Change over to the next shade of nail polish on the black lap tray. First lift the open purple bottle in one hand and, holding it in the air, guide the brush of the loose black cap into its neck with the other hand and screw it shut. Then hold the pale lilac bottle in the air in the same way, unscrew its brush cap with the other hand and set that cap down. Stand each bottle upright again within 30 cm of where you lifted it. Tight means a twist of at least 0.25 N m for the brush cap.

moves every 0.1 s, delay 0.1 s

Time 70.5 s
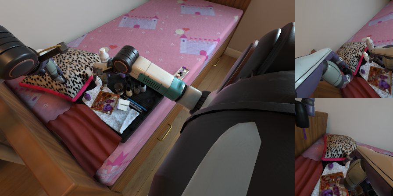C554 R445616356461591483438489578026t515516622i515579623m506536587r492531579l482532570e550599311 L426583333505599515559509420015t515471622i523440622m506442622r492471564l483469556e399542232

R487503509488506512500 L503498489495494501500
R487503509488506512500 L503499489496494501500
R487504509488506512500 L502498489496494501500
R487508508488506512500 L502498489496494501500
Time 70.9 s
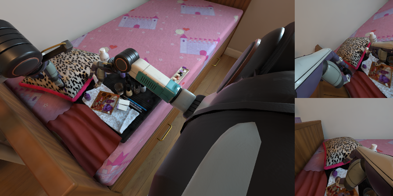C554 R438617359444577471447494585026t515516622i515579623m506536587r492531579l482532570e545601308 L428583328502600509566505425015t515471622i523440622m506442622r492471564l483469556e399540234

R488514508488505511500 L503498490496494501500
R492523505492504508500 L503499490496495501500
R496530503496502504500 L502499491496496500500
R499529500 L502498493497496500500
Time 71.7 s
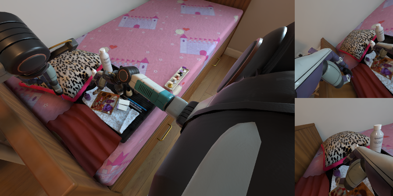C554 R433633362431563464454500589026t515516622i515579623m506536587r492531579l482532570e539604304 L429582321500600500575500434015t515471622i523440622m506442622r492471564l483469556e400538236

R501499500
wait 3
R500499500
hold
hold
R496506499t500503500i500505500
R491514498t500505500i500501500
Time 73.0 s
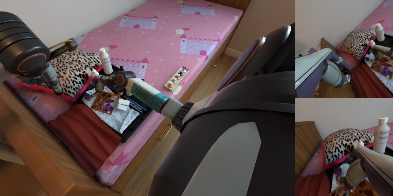C554 R428639361431563464454500589022t515520622i515579623m506536587r492531579l482532570e535605303 L429582321500600500575500434015t515471622i523440622m506442622r492471564l483469556e400538236

R491511496i500500499m500500501
R493508496t500497501i500501500m500501501
R496504497i500498500
Rt500499500i500495500l500501500
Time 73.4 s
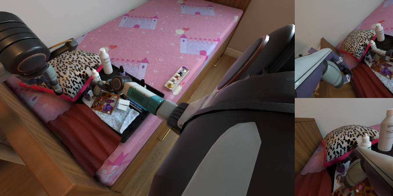C554 R424644359431563464453500588021t515522622i515579623m506536587r492531578l482532570e531605303 L429582321500600500575500434015t515471622i523440622m506442622r492471564l483469556e400538236

R500500500t501508498i501491499m500499498r500499498l501500499
Rt500500499i500503500m500499500r499500500l500501500 Lt499487496
Rt500501500i500503500m500500501
Rt499501501i499500500m500500501
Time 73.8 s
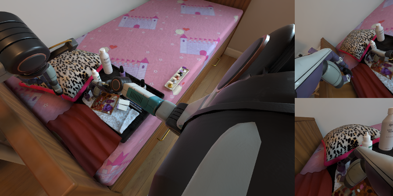C554 R424645359431563464453500588015t516525621i516573623m506536586r491531578l482532570e530605303 L429582321500600500575500434015t515471622i523440622m506442622r492471564l483469556e400538236

hold
Rt500504500i500495500r501500500
Rt500504500i500496500
Rt500504500i500496500
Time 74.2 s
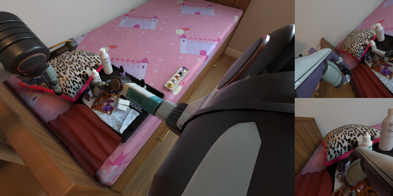C554 R424645359431563464453500588014t515526622i515574623m506536587r491532578l481533570e530605303 L429582321500600500575500434015t515471622i523440622m506441622r492471564l483469556e400538236

Rt500504500i500495500
Rt500504500i500495500
Rt500501500i500498500
Rt501508497i501491498m500500498r500499497l501499499
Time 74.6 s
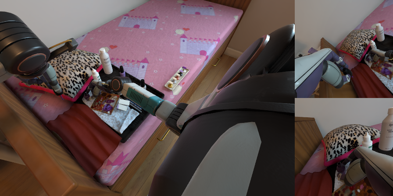C554 R424645359431563464453500588009t515529622i515570623m506536587r492532578l482533570e530605303 L429582321500600500575500434015t515471622i523440622m506441622r492471564l483469556e400538236

Rt501516494i502484497m500498496r500499496l501499496
Rt502520492i503479495m500498496r500499496l502499496
Rm500498496r500499496l502499496
Rt502520493i503479495m500498496r500499496l502500496
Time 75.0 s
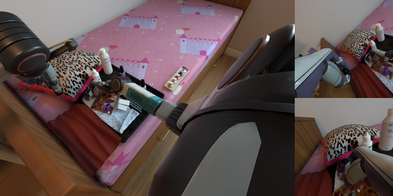C554 R424645359431563464453500588006t515531621i515568623m506535584r492531575l482532567e530605303 L429582321500600500575500434015t515471622i523440622m506441622r492471564l483469556e400538236

Ri503478495m500498496r500499496l501499496
Rt502520492i503478494m500499496r500499496l501499496
Ri504477494m500499496r500499496l500499496
Rm500499496r500499496
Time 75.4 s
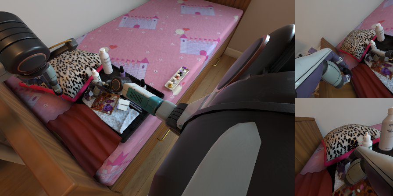C554 R424645359431563464453500588004t515531621i515568623m507533579r492530571l484531562e530605303 L429582321500600500575500434015t515471622i523440622m506441622r492471564l483469556e400538236

Rt503521492m500499496r500499496l500500498
Ri503478494m500499496r500499496l500501498
hold
Rm500500497r500500497l500501498
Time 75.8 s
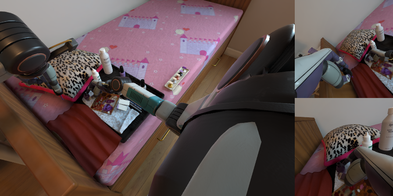C554 R424645359431563464453500588004t515531621i516567623m507532574r492528567l483531558e530605303 L429582321500600500575500434015t515471622i523440622m506441622r492471564l483469556e400538236

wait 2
R500492500m500501498r500501498
R500485500
R500478500
R501472499
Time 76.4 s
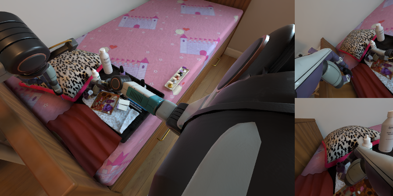C554 R424642359431563464453500588004t515531621i516567623m507532571r492529564l483531556e531605303 L429582321500600500575500434015t515471622i523440622m506441622r492471564l483469556e400538236

R502464497500501501500
R503460491
R507463479499501500500
R511469468
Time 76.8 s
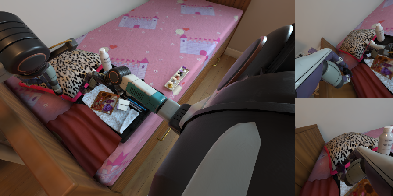C554 R424627357431563465454500589004t515531621i516567623m507533570r492529564l483531556e533606301 L429582321500600500575500434015t515471622i523440622m506441622r492471564l483469556e400538236

R514476460500501500500 Lt501487496
R515481457500501500500
R515483456500501500500
R513484457500501500500e521503477
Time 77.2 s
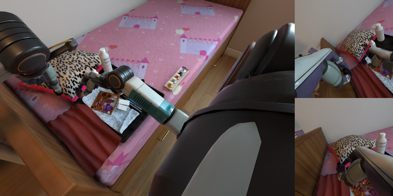C554 R430616341430563466457500590004t515531621i516567623m507533570r492529564l483531556e540609290 L429582321500600500575500434015t515471622i523440622m506441622r492471564l483469556e400538236

R506485461500501501500e515501484
R499486468e506501490
R490488478499500500500e498500501
R486491488e491500506
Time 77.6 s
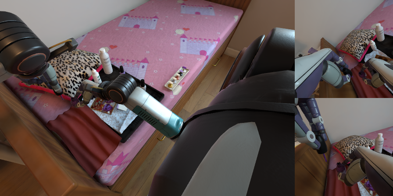C554 R433608324429563468459500591004t515531621i516567623m507533570r492529564l483531556e545610282 L429582321500600500575500434015t515471622i523440622m506441622r492471564l483469556e400538236

R491495495
R497498498t504521492l501500501
hold
hold
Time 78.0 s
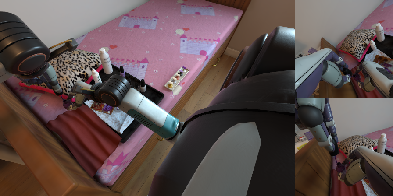C554 R429606322429563468459500591004t515531622i516567623m507533570r492529564l483531556e543610283 L429582321500600500575500434015t515471622i523440622m506441622r492471564l483469556e400538236

hold
hold
R500500500499500501500 L498501498504500498500
L496503497508500496500
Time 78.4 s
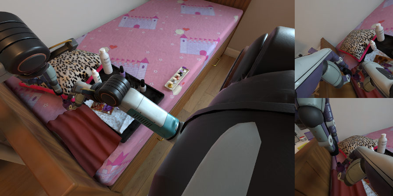C554 R429606321429563467458500591004t516531622i516567623m507533570r493529564l483531556e543610283 L429582321500600500575500434015t515471622i523440622m506441622r492471564l483469556e400538236

R500500499498500502500 L495504497510500495500
R500500499498500502500 L495503497509500496500e492508482
L497501498506500498500e495503489
hold
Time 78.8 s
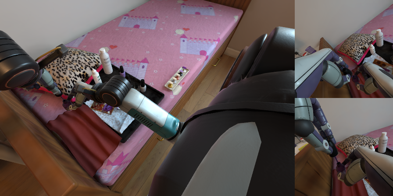C554 R429607321428560466458502591004t516531622i516567623m507533570r493529564l483531556e543610282 L427584320506599512575504434015t515471622i523440622m506441622r492471564l483469556e397542228

L501500500
hold
hold
L500503500
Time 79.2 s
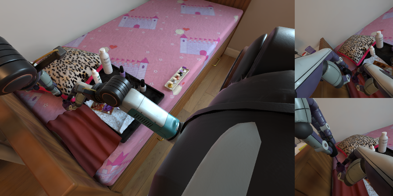C554 R429607321428560466458502591004t516531622i516567623m507533570r493529564l483531556e543610282 L427584320506599515575505434015t515471622i523440622m506441622r492471564l483469556e397543227

L500506500
L500507499
L500507499
L500507500
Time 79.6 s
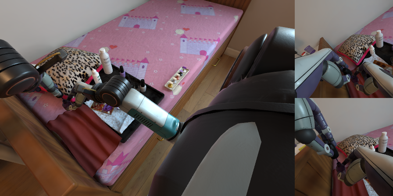C554 R429607321428560466458502591004t516531622i516567623m507533570r493529564l483531556e543610282 L427586320506599515575505434015t515471622i523440622m506441622r492471564l483469556e397544227

L500507500
L501507500
L500507500
L500507500
